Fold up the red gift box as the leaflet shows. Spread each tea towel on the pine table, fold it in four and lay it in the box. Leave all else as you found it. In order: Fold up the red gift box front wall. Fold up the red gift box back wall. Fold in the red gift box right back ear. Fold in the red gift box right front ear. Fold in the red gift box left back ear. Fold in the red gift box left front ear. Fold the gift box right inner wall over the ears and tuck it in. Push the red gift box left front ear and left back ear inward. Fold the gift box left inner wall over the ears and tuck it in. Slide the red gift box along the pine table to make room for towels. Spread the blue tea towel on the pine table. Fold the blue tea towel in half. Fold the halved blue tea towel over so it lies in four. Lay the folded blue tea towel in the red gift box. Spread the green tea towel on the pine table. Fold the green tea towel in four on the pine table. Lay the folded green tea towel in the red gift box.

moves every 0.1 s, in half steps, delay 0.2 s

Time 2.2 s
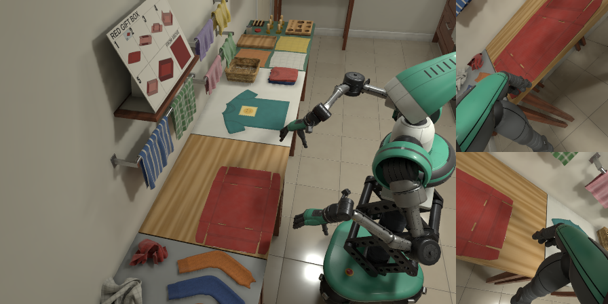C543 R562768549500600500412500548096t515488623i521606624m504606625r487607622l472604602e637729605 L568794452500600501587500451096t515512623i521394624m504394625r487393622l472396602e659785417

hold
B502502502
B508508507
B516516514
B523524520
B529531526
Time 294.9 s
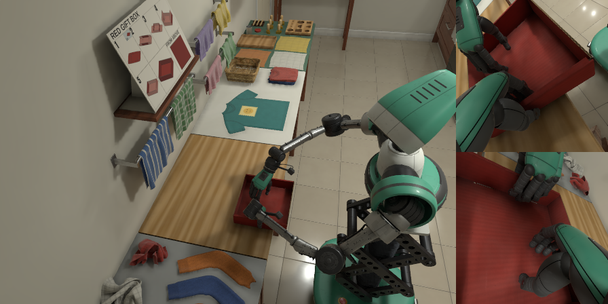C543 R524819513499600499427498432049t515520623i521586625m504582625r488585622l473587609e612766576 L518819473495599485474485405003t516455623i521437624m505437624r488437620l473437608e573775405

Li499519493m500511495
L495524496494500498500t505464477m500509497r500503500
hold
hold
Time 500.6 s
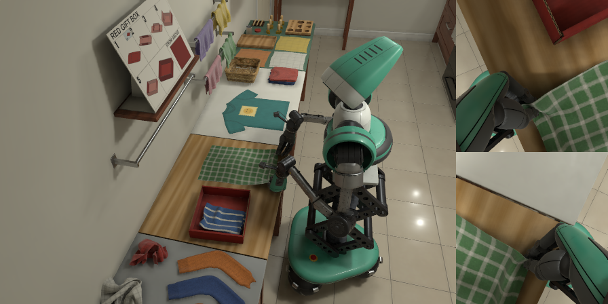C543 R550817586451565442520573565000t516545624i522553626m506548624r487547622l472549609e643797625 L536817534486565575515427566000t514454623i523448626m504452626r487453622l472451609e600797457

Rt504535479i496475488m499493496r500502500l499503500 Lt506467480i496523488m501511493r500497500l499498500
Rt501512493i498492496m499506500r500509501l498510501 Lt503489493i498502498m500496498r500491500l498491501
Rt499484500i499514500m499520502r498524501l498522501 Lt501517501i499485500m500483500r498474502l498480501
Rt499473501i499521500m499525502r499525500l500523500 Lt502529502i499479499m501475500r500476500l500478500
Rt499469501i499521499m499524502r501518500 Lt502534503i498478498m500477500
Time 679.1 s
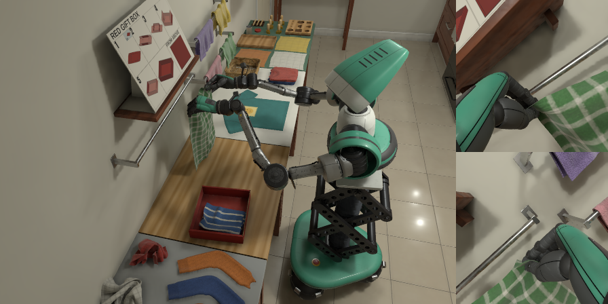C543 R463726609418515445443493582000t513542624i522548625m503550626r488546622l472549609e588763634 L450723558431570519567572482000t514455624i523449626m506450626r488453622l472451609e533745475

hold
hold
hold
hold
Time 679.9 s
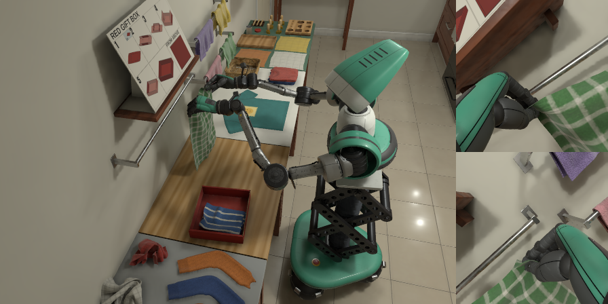C543 R463726609418515445443493582000t513542624i522548625m503550626r488546622l472549609e588763634 L450723558431570519567572482000t514455624i523449626m506450626r488453622l472451609e533745475

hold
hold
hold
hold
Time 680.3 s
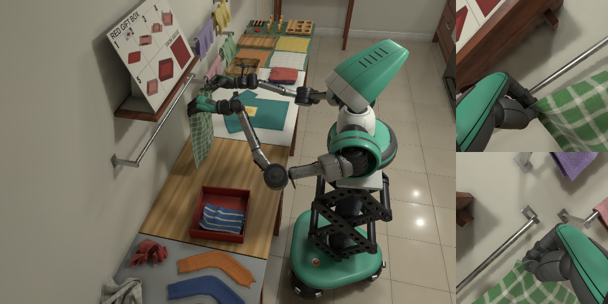C543 R463726609418515445443493582000t513542624i522548625m503550626r488546622l472549609e588763634 L450723558431570519567572482000t514455624i523449626m506450626r488453622l472451609e533745475

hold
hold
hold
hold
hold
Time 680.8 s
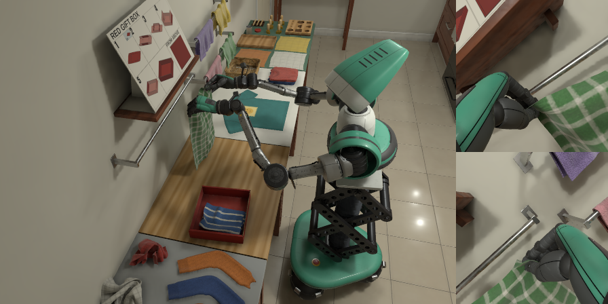C543 R463726609418515445443493582000t513542624i522548625m503550626r488546622l472549609e588763634 L450723558431570519567572482000t514455624i523449626m506450626r488453622l472451609e533745475

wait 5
R497502500504500501500 L494506500
R496506502508498499500 L489514504
R492508504514494499500 L489522504
R490510502517492499500 L492526504
R492512504517492499500 L500532500e503512490
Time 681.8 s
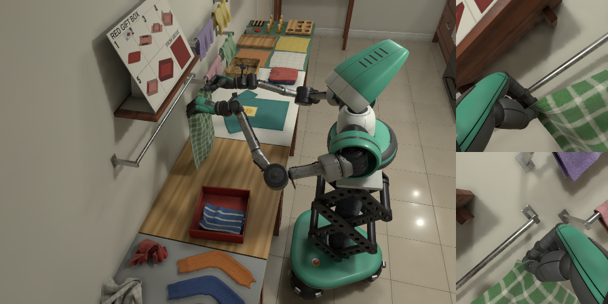C543 R462727609419518444442488580000t513542624i522548625m503550626r488546622l472549609e588762635 L448726558431570519567572482000t514455624i523449626m506450626r488453622l472451609e533746475

R495512503518492497500 L507536498
R497512503520492498500 L514536496
R499514502520492498500 L518530494
R501514498520492498500 L525528492498498499500
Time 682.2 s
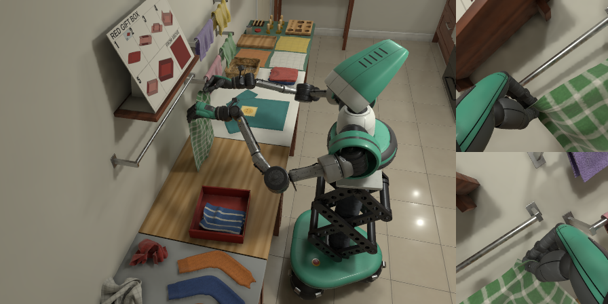C543 R461730610423527443437478575000t513542624i522548625m503550626r488546622l472549609e589759638 L449733558431570519567572482000t514455624i523449626m506450626r488453622l472451609e534749473

R504512498520492498500 L531524492
R506512500520492498500 L531524492500496497500
R504512498520492498500 L531524492
R504514498520492498500 L531524492500498497500
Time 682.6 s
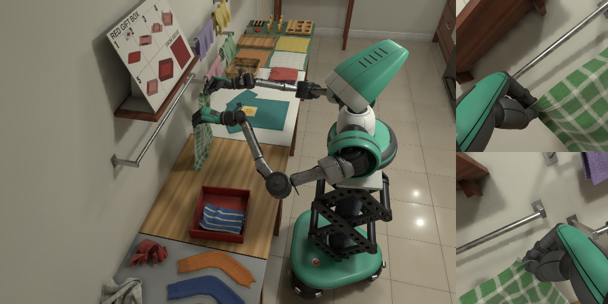C543 R461733609426536443433469567000t512542624i522548625m503550626r488546622l472549609e590756640 L454739557431570518568571483000t514455624i523449626m506450626r488453622l472451609e536753470

R506512500520492498500 L529524490
R508510499520492498500 L529522490498498496500e506508484
R510510498520492498500 L531522492e506506484
R511510496520492498500 L531522492500496497500e507508485
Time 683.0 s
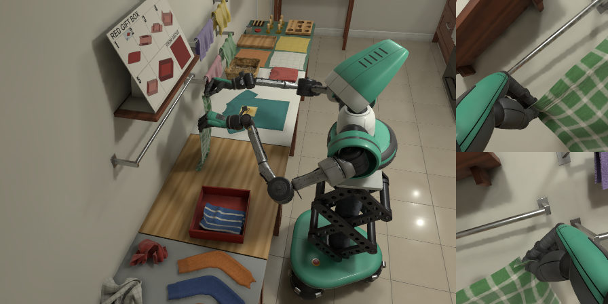C543 R462736609430544445429460558000t512543624i522548625m503550626r488546622l472549609e592754643 L461744555432571517569570483000t514455624i523449626m506450626r488453622l472451609e538756467

R514510496521492497500 L531524492
R515510494519492495500 L531522492498498499500
R517510496518492497500e513480516 L529524490497498497500
R517510496520492498500 L529524490
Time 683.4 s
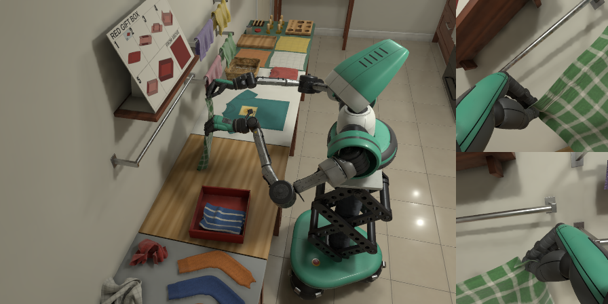C543 R465739608434553448425454548000t512543624i522548625m503550626r488546622l472549609e594751645 L467749553433572515571569484000t514455624i523449626m506450626r488453622l472451609e540759463

R515512497520492498500 L528526492500498497500
R514510496520492498500 L528526492
R515510497520492498500 L527526489500498497500
R515508497521492497500 L527526489
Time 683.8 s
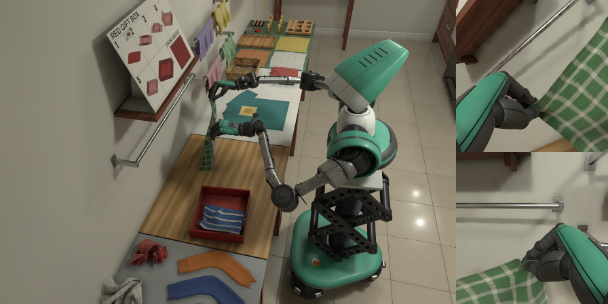C543 R468742607437561452422449537000t513543624i522548625m503550626r488546622l472549609e596748648 L473754552434573515572568485000t514455624i523449626m506450626r488453622l472451609e542762461

R516506500521492497500 L527528489498498499500
R514508502520492498500 L526528488498496499500
R514508502521492500500 L526528488
R516506503521492500500 L526528488e509506486
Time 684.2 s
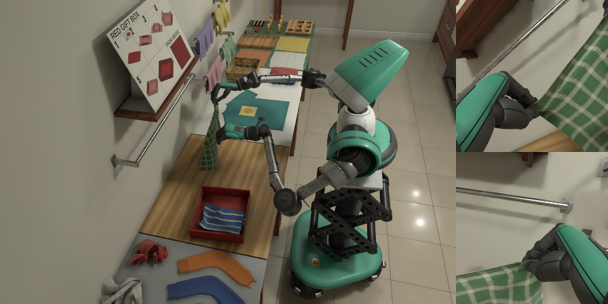C543 R471745605441568457420446524000t513543624i522548625m503550626r488546622l472549609e598745649 L479760551434574514572567486000t514455624i523449626m506450626r488453622l472451609e544765459

R516506503521492500500 L524532487497498497500
R517508504521494497500 L524530487
R517506504523494498500 L526530485497498497500
R519506505521494500500 L526532485498496496500
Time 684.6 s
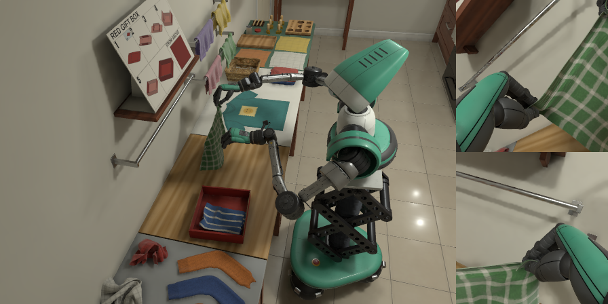C543 R475748604444574463418444511000t513543624i522548625m503550626r488546622l472549609e599743651 L485765550434574513573567486000t515455624i523449626m506450626r488453622l472451609e546767457

R518506507520494498500 L523530485
R511502512514498499500 L516522487
R504496514507500501500
hold
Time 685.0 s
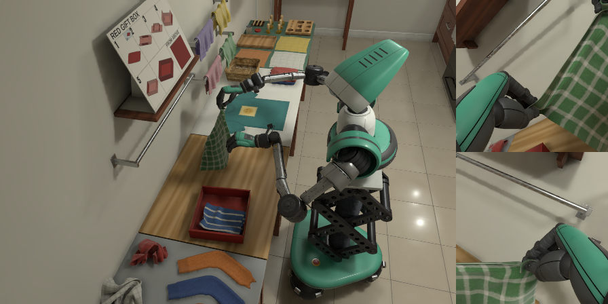C543 R479750602447579470417444500000t513543624i522548625m503551627r488546622l472549609e601742652 L490770549435575513574566487000t515455623i523448626m506449626r488453622l472451609e548770455

hold
L498506490
R500494516506502502500 L502510488
R508500512513498500500 L512520486
R518508510518496500500 L521530484497496497500
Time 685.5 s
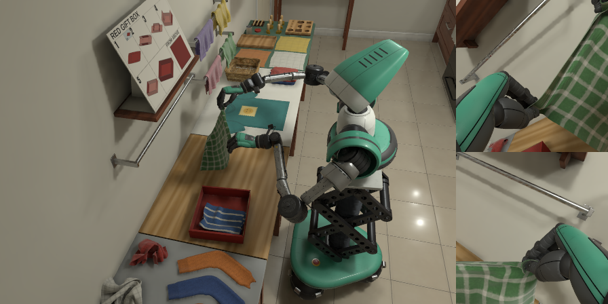C543 R479751602447579470417444499000t513543624i522548625m503551627r488546622l472549609e601742652 L490770548435575513574566487000t515455623i523448626m506449626r488453622l472451609e548770455

R524512509518494500500 L525534482
R528516508514492502500e524490512 L527534483497496497500
R530522507512490502500 L525534482495496496500
R536528507507488504500 L525534482e510504485
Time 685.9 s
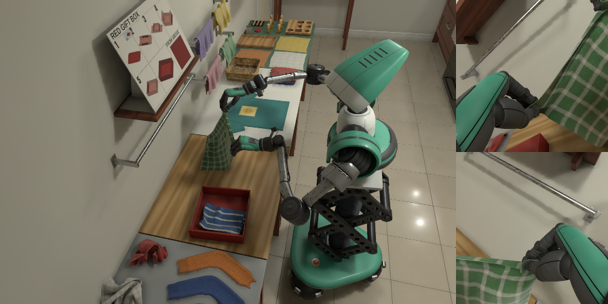C543 R484755601449582475417445488000t513543624i522549625m503551627r488546622l472549609e604741654 L495776547436576512575565488000t515454623i523447626m506449626r488453622l472451609e551772454

R540534505506488502500 L525534482e511502483
R544538503504488501500 L524534484497496497500
R545540499504486501500 L526534485
R547544497503486503500 L527534486497496497500
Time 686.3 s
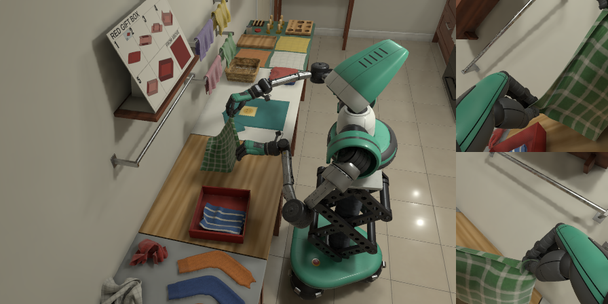C543 R492763599450582473420444479000t513544624i522549625m503551627r488546622l472549609e611742656 L501782545437577511576564489000t515454623i523447626m506449626r488453622l472451609e553774452

R545542496503488503500 L526532488
R544542495503488500500 L526530488497498497500
R542540494503488500500 L526530488498498496500
R542542491502488501500 L525530489
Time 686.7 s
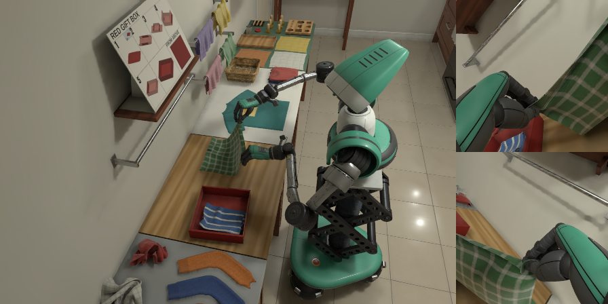C543 R502772598452582469423444470000t513544624i522548625m503552627r488546622l472549609e619742658 L507788543438578509577563489000t515454623i523447626m506449626r488453622l472451609e556776450

R542542491503488503500t509541474 L525530489498498499500
R542542491503488500500 L526530491498496499500
R543542489503488500500 L528530492498496496500e507506498
R542542488502488501500 L525528492
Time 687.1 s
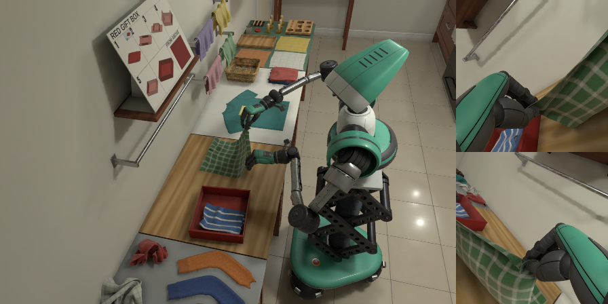C543 R510781596454582467426444463000t512544624i522548625m503552627r488546622l472549609e624742659 L512794541439579508578562491000t515454623i523447626m506449626r488453622l472451609e559779449

R543542486502486501500 L525528492500498497500
R543542486503486500500 L526528491500496497500
R543542486503486500500 L528528492498496496500
R540542487503486503500 L526526493
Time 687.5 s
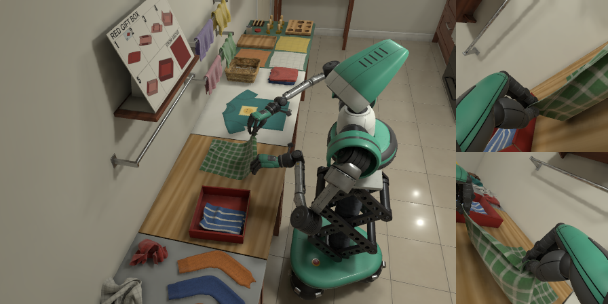C543 R519790593457583464430444456000t512544624i522548625m503552627r488546622l472549609e630745659 L518800539441580506580560492000t515454623i523447626m506449626r488453622l472451609e562780449

R540544487503486503500 L526528493500498497500
R542542488502484501500 L526528493500496497500
R542542488502484501500 L528526492
R542542488503484503500 L529524493500498497500
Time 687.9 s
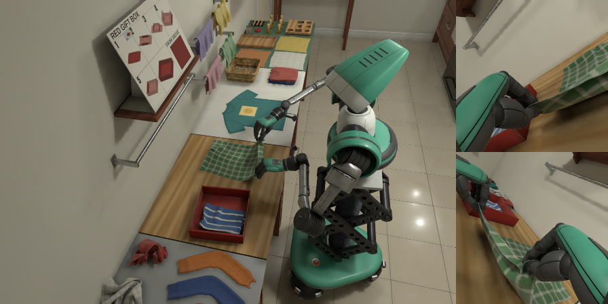C543 R528800591460583461435444448000t512544624i522548625m503552627r488546622l472549609e635750658 L523806538442581505581558494000t515454623i523447626m506449626r488453622l472451609e565783448

R543542486504484501500 L529526493500498497500
R543540486503484500500 L528524492500498497500
R543538486502484501500 L531524492e510506498
R544536488502486501500 L531522492498498499500e507504498
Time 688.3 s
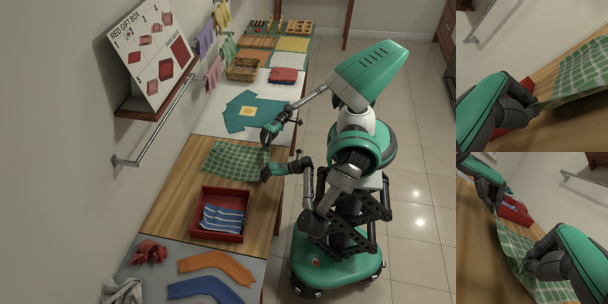C543 R537808588463583459442445440000t512544624i522548625m503552628r488546622l472549609e639754657 L529812536443582504582557495000t515454623i523447626m506449626r488453622l472451609e568785448

R540530489502488501500 L528518492
R536522491503490500500 L524514494
R528516492503492500500 L519510495
R521510494500494500500 L513506498501500498500
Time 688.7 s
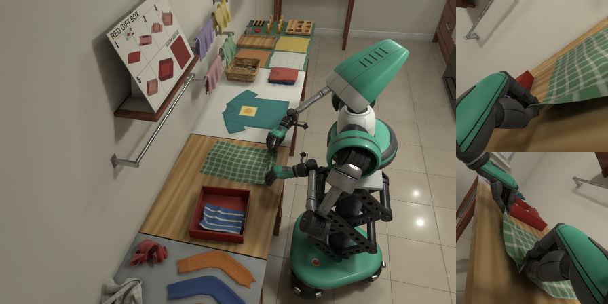C543 R546815586466584457448445435000t512544624i522548625m503553628r488546622l472549609e643755656 L535816535444583503582556495000t515454623i523447626m506449626r488453622l472451609e570786447

R511504496 L507502498
L501500498
hold
hold
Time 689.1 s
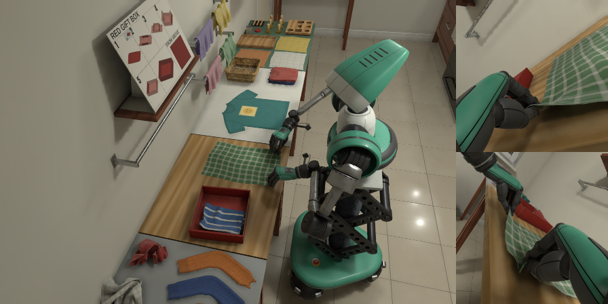C543 R548816585467584456449445434000t512544624i522547625m503553628r488546622l472549609e644755656 L537817534444583503583556495000t515454623i523447626m506449626r488453622l472451609e571786447

hold
R500500500t508535479i497482490m502487491r499503500l500502500 Lt505467480i496524488m499511493r500497500l499498500
Rt505514493i499500499m501500497r499508500l499508501 Lt502489493i498505497m499499497r499489501l499493501
Rt504489500i500516501m501513500r499518500l499519501 Lt501513500i499490499m499484500r500485500l499482501
Rt503481501i500518501m500515499r499519500l500520500 Lt501521501i499489498r500483501l500480500
Rt505478502i499521500m500513498r501513500l501514499 Lt501524502i499484499m501483500r501490499l501486499
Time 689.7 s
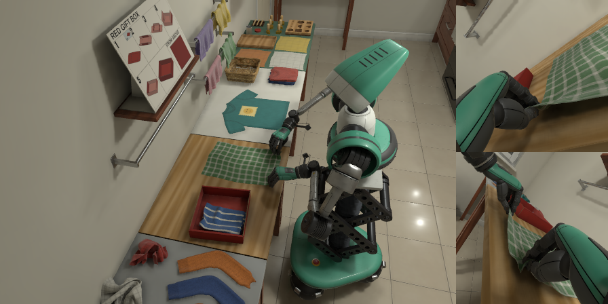C543 R548816585467584456449445434000t511544623i521552625m504557627r487554622l471557610e644755656 L537817534444583503583556495000t514455622i522445626m503445625r487444622l471443610e571786447

Rt501486501i499511500m500506499r501507500 Lt500515502i499489500m501493500r500492499
Rt500496500i500504500l501501499 Lt500504501i500495501r500496499
Ri500499500m500499500 Lm500501500
Ri500498500 Lt500498500i500502500
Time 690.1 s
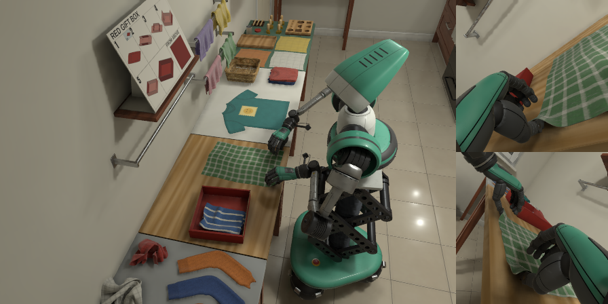C543 R548816585467584456449445434031t515524624i521570625m504569626r488568622l472571609e644755656 L537817534444583503583556495032t515477625i521430625m504431625r488432621l472429609e571786447

hold
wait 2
R503498505503500500500 L507500498
R508498512505500497500 L516498493498500496500
R512492520508502494500 L519492490499500492500
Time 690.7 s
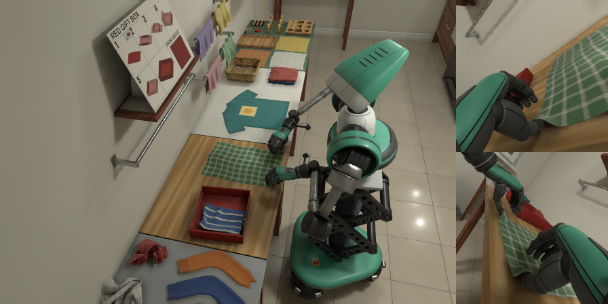C543 R549816586467584457449446433029t515525624i521568625m504568625r488569622l473571609e644755656 L537817534444583503583556495028t515475625i521432625m504431625r488431621l472429609e571786447

R513486524511502491500 L516486490499502489500
R513478522516504487500 L509478492499506486500
R508470515520508483500 L502468494499506483500
R498464512521512481500 L493464499497508482500
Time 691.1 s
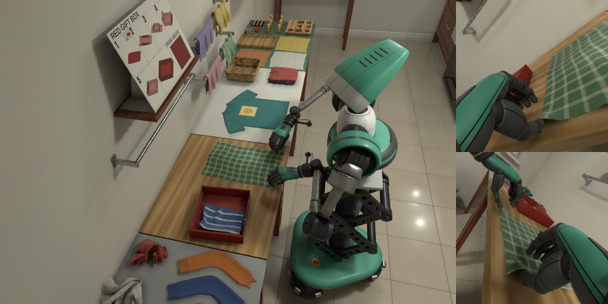C543 R551814590472589464445455430029t515525624i521568625m504568625r488569622l473571609e645746658 L541814533451587504587549493028t515475625i521432625m504431625r488431621l472429609e572785444

R491464508518516481500 L481464505497510482500
R481466507518520481500 L468466510497510482500e469476497
R472468508518520481500 L458466512498510480500
R467472509516524484500 L454470514497510482500
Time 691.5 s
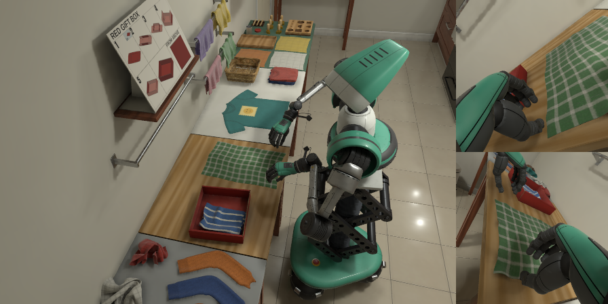C543 R550807593481596480433472431029t515525624i521568625m504568625r488569622l473571609e643740659 L538807533463593505592537487028t515475625i521432625m504431625r488431621l472429609e567781443

R465476510513526485500 L454476514497512482500
R462480507510530488500 L453480515496512483500
R455484507508532491500 L452482517496512486500
R450486507506534492500 L450484518498512487500
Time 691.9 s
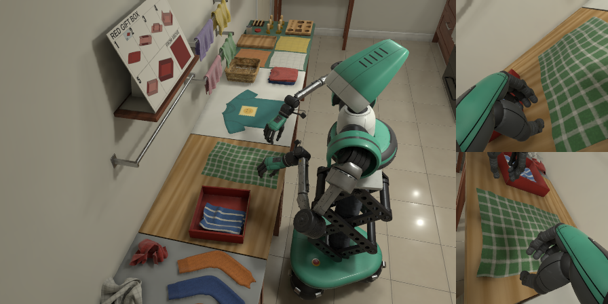C543 R543802595490599492419487443029t515525624i521568625m504568625r488569622l473571609e637746659 L529802536477597505595524478028t515475625i521432625m504431625r488431621l472429609e561777444

R445488509505534491500 L449486517496512486500
R444490508505534491500e441536487 L446490517496512486500
R444492508505534491500 L446492517499512486500e473482517
R447496507505532494500 L446496517498510487500
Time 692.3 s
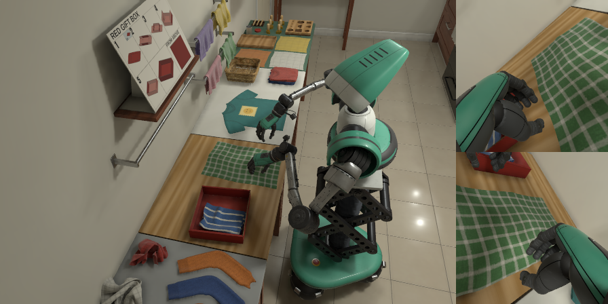C543 R532799596495600497407495464029t515525624i521568625m504568625r488569622l473571609e627754656 L518800540487599503594513469028t515475625i521432625m504431625r488431621l472429609e556774447

R451500506503530497500 L447498516498508490500
R452504507501530498500 L449504517498508493500
R452508507501530498500 L449508517497508495500
R455510507501528498500 L450510516498506496500
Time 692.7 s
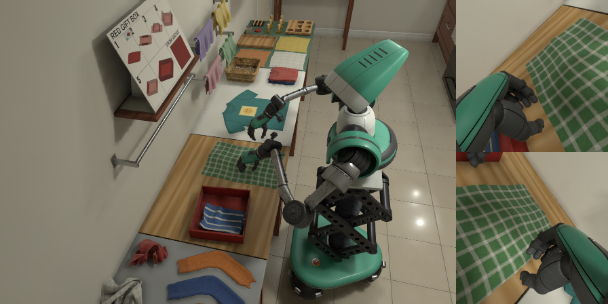C543 R521799598499600499401499486029t515525624i521568625m504568625r488569622l473571609e615760652 L507800543495600502593505462028t515475625i521432625m504431625r488431621l472429609e551772451

R459512505502526501500 L454512514500506494500
R468510504502520501500 L463510513498504496500
R476508503500516500500 L471508510498504499500
R486506501500510500500 L485506506
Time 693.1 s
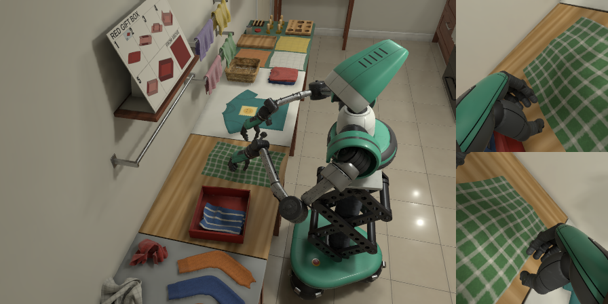C543 R513802599500600500400500505029t515525624i521568625m504568625r488569622l473571609e608765647 L498802546499600500591501458028t515475625i521432625m504431625r488431621l472429609e548771457

L493502502500500500500
hold
R500498500
hold
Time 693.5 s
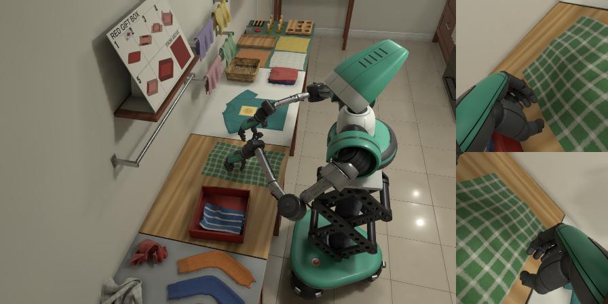C543 R511803599500600500400500509029t515525624i521568625m504568625r488569622l473571609e606766646 L495803547500600500591500458028t515475625i521432625m504431625r488431621l472429609e548771458

R500512500 L503512500
R501534498500502500500 L504532501
R503548497500504500500 L506548502500498500500
R500550497 L506552502500496500500
R501550498500502500500 L506552502500496500500e510512501
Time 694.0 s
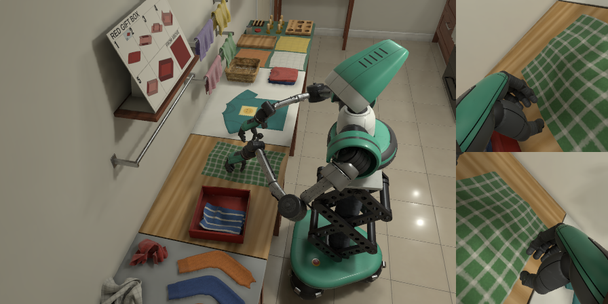C543 R511807599500600500401500510029t515525624i521568625m504568625r488569622l473571609e607768645 L496807547500600500591500458028t515475625i521432625m504431625r488431621l472429609e549773458

R501550498500504500500 L506550502
R501538498 L504536501500498500500
L503518500
hold
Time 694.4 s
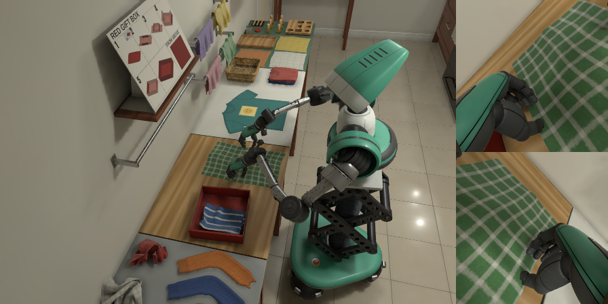C543 R511818599500600500401501512029t515525624i521568625m504568625r488569622l473571609e608771643 L497818548500600500592500460028t515475625i521432625m504431625r488431621l472429609e551775458

hold
hold
R500502500 L500500500
R500504500 L500504500
R500506500 L502506501
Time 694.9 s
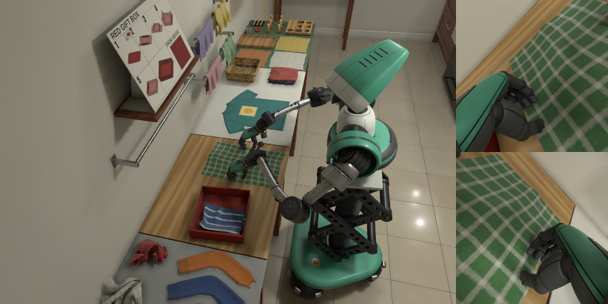C543 R511819599500600500401500513029t515525624i521568625m504568625r488569622l473571609e608771643 L497819548500600500592500460028t515475625i521432625m504431625r488431621l472429609e551776458

R500506500 L502506501
R500506500 L500506500
R500506500 L500506500
L500506500
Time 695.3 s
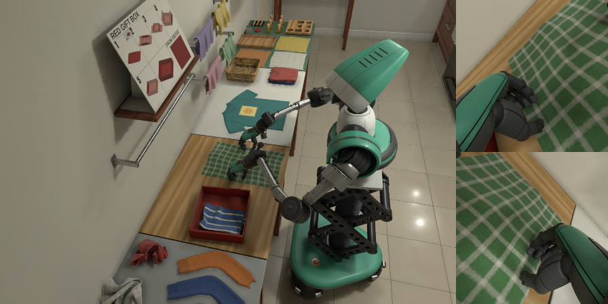C543 R511820599500600500401500512029t515525624i521568625m504568625r488569622l473571609e608771642 L497820548500600500592500460028t515475625i521432625m504431625r488431621l472429609e552776459

R503506500 L498508499
hold
R500508500
Ri501500500
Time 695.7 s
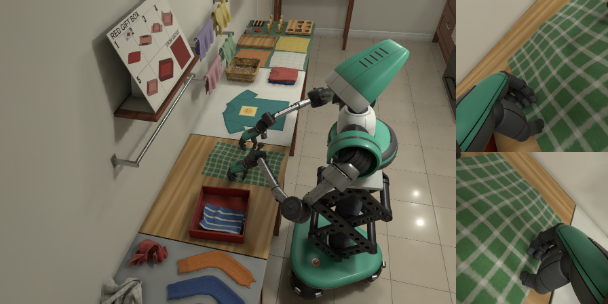C543 R511820598500600500401500512028t515525624i521568625m504568625r488569622l473571609e608772642 L497821548500600500592500460028t515475624i521432625m504432625r488431621l472429609e552776459

hold
Rt501501501m500501501 L500506500
Lt500499500i500499500
R500506500
hold
Rt501500500
Ri499500500
